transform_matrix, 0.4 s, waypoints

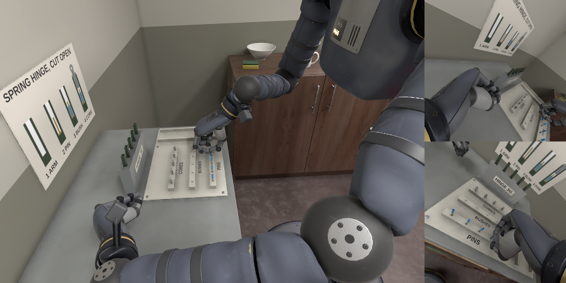R 419 -68 19, 3 2 -100, 100 -3 3, 0, tips 17 40 105, 19 52 108, 6 43 72, -10 40 65, -21 39 58. L 592 139 68, -37 -86 -34, -92 40 0, 0, tips 14 -39 123, 22 -48 125, 4 -49 125, -12 -51 122, -28 -53 110. Base. Camera 436 547 499, -4 -81 -58, -100 7 -3
right matrix: 0.026 0.999 0.030 0.419 1.000 -0.026 0.016 -0.068 0.017 0.029 -0.999 0.019; gripper: 0.000; thumb: 0.017 0.040 0.105; index: 0.019 0.052 0.108; middle: 0.006 0.043 0.072; ring: -0.010 0.040 0.065; little: -0.021 0.039 0.058
left matrix: -0.136 -0.918 -0.372 0.592 -0.315 0.397 -0.862 0.139 0.939 0.000 -0.343 0.068; gripper: 0.000; thumb: 0.014 -0.039 0.123; index: 0.022 -0.048 0.125; middle: 0.004 -0.049 0.125; ring: -0.012 -0.051 0.122; little: -0.028 -0.053 0.110
base: 0.000 0.000 0.000

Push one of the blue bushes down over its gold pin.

right matrix: 0.026 0.999 0.030 0.419 1.000 -0.027 0.016 -0.068 0.017 0.030 -0.999 0.019; thumb: 0.017 0.041 0.106; index: 0.019 0.051 0.108
left matrix: -0.136 -0.918 -0.373 0.592 -0.315 0.397 -0.862 0.139 0.939 0.000 -0.343 0.068; thumb: 0.014 -0.042 0.123; index: 0.022 -0.051 0.125; middle: 0.004 -0.049 0.124; little: -0.027 -0.054 0.110
